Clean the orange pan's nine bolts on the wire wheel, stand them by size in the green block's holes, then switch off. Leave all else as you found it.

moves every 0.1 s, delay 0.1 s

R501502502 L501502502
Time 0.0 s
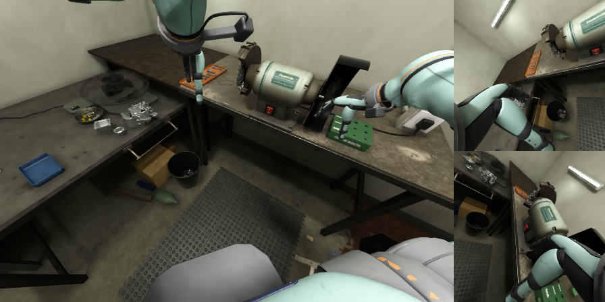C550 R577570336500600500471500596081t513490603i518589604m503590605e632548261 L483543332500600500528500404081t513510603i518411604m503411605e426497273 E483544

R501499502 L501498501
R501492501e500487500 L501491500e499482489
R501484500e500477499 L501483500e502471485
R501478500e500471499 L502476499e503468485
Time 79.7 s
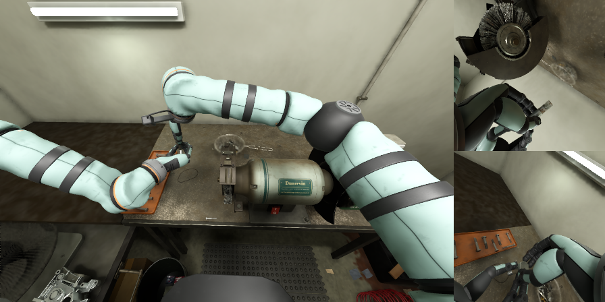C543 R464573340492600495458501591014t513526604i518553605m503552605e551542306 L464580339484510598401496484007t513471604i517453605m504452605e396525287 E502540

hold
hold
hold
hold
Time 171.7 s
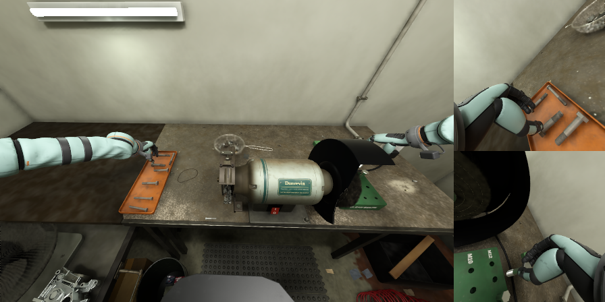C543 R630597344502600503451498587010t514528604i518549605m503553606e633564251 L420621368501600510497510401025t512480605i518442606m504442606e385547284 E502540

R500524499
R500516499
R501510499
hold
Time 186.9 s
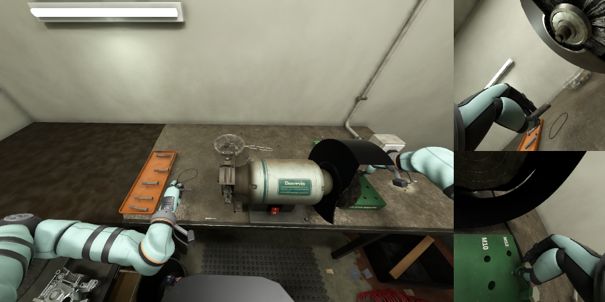C543 R629617343505599512451492587010t513528604i518549604m503553605e632575247 L464614319500567575502575433007t511471604i518453605m503451605e391592275 E502540

L540493463507505500500e536535500
L537491468506504500500e537529500
L533492475505503500500e537523501
L529495486e533516503
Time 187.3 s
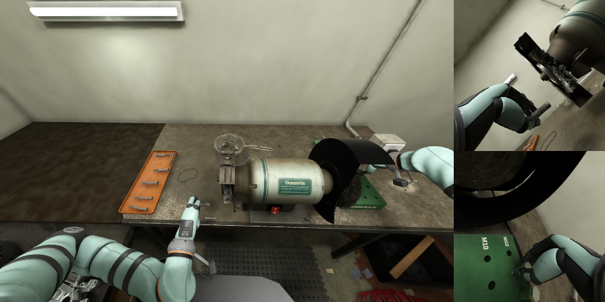C543 R629617343505599512451492587010t513528604i518549604m503553605e633575246 L481610304505558581498581442007t511471604i518453605m503451605e406609274 E502540

L525499495501501500500e528510504
L518500499e520505505
L511499501
L506499502
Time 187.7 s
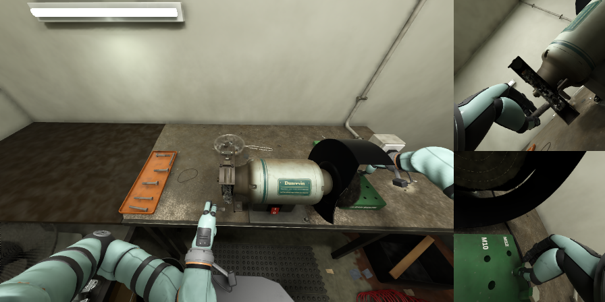C543 R629617343505599512451492587010t513528604i518549604m503553605e632575247 L492609301506556583497583444007t511471604i518453605m503451605e418614274 E502540

Rt499512495
L501501500
hold
hold
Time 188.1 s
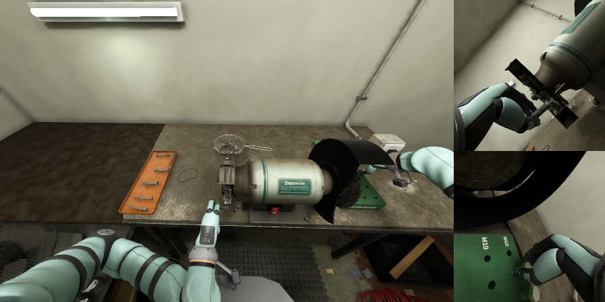C543 R629617343505599512451492587010t513528604i518549604m503553605e632575247 L494608301506556583497583444007t511471604i518453605m503451605e420615275 E502540

hold
hold
L499501499
L498501499
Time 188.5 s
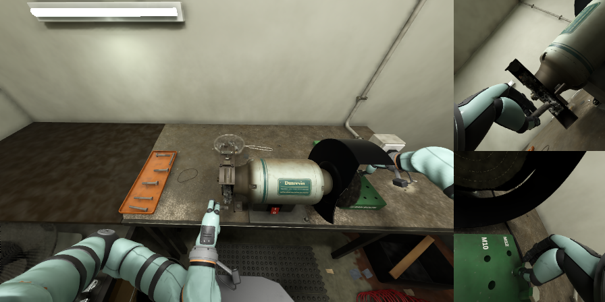C543 R629617343505599512451492587010t513528604i518549604m503553605e632575247 L494608301506556583497583444007t511471604i518453605m503451605e420615275 E502540

hold
Lt503483494m500507497
hold
hold
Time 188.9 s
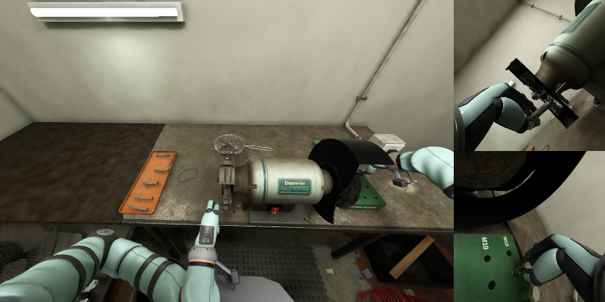C543 R629617343505599512451492587010t513528604i518549604m503553605e632575247 L493608301506556583497583444007t511471604i518453605m503451605e419614275 E502540

hold
hold
hold
hold
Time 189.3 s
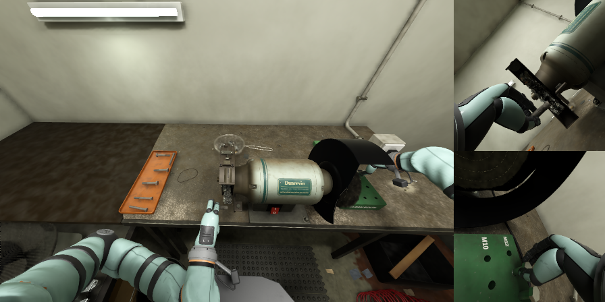C543 R629617343505599512451492587010t513528604i518549604m503553605e632575247 L493608301506556583497583444007t512471605i518453605m503452605e419614275 E502540

hold
hold
hold
hold
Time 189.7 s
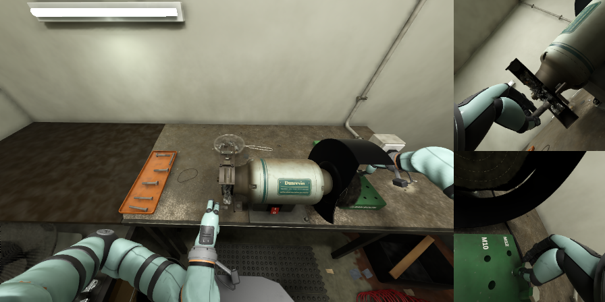C543 R629617343505599512451492587010t513528604i518549604m503553605e632575247 L493608301506556583497583444007t512471605i518453605m503452605e419614275 E502540

hold
hold
hold
hold
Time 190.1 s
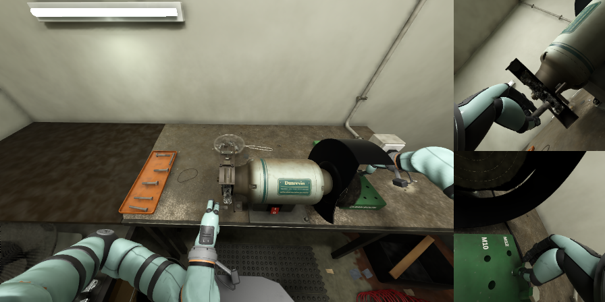C543 R629617343505599512451492587010t513528604i518549604m503553605e632575247 L493608301506556583497583444007t512471605i518453605m503452605e419614275 E502540

hold
hold
hold
hold
